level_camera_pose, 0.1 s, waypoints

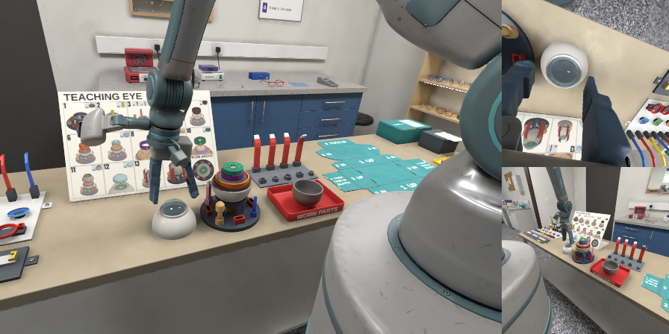R -189 387 569, -14 99 -7, -90 -16 -40, 76. Base. Camera 481, 4 46 89, 100 -8 0
R453597392486599493410484460076 B500500500

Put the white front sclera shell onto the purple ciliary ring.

R453603392486599493409484461076 B501499500
